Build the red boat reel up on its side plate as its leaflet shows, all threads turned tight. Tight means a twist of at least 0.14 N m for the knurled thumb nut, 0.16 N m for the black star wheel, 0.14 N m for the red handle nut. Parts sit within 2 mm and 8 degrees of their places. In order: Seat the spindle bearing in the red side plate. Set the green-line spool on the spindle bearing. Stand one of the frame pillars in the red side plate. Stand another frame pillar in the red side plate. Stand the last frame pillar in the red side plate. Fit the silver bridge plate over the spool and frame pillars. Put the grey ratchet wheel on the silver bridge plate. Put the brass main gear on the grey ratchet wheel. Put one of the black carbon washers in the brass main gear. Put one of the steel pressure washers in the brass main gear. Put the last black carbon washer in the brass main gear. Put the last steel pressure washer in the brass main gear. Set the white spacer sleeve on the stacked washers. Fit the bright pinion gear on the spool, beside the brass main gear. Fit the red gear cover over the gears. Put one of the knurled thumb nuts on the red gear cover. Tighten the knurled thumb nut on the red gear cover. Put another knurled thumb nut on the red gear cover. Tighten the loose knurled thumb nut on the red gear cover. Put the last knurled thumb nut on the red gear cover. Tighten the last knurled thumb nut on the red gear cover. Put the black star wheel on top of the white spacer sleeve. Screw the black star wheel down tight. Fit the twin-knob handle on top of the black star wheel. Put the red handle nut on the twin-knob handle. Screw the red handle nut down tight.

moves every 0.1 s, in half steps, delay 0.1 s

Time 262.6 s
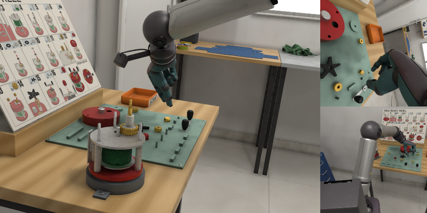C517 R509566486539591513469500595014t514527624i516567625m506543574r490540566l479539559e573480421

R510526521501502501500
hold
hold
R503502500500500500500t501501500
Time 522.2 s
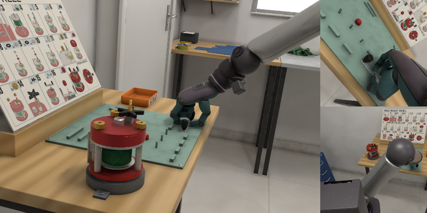C517 R524584486493599516400493497003t518533606i518559608m506544569r490540560l479540554e618480451

Rm500500497r500501497l500500498
R500500497
R499486493500502500500
R494468486m500501498r499501499l500501499
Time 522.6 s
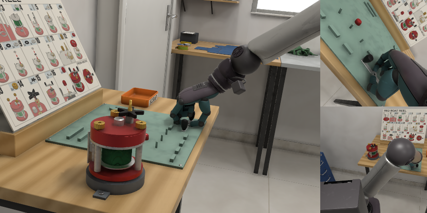C517 R524583486493599516400493497003t518533606i518559608m506544565r490541557l479540552e618480451

R486444466500508500500
R476428445500512500500
R464422418500518500500i501494497r500502499l500501500
R455420398500522500500
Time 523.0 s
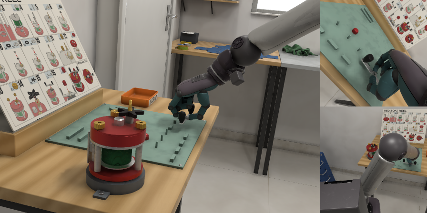C517 R522576481494599516400493501004t518533606i518559608m506545563r490542556l478541551e616475444

R450422384500524500500
R447422378500526500500
R447424378501526501500e482470374
R447426378500526503500
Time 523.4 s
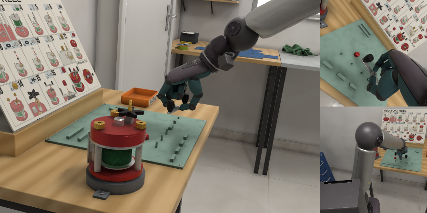C517 R514564464496599516401494514004t518533606i518559608m506545563r490543556l478542551e610467424

R447430378500528503500
R445432377499528501500
R443434374500530500500
R443434371501530501500
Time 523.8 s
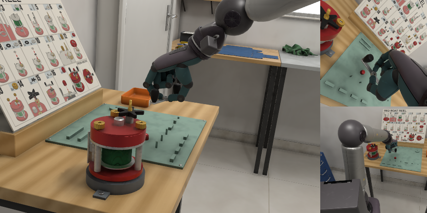C517 R506554445498599517404494527004t518533606i518559608m506545563r490543556l478542551e609464408

R443440371501530501500
R443444371500530503500
R447456381500528503500
R452470392501524501500
